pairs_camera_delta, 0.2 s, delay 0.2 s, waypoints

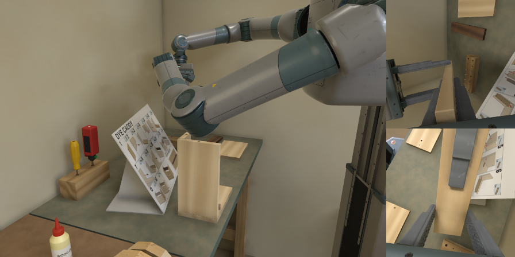R -68 -121 1292, -4 100 -4, -100 -4 9, 59. L -74 -135 1221, 8 30 95, -6 95 -30, 15. Base. Camera 538, 0 -95 -30

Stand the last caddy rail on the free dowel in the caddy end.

R: position x=+0 y=-1 z=+0 rotation rx=-0.1 ry=-0.2 rz=-0.3 grip=+23 | L: position x=+0 y=+0 z=+0 rotation rx=-0.1 ry=-0.3 rz=-0.4 grip=-15 | base forward=+0 left=+0 turn_left=+0.0
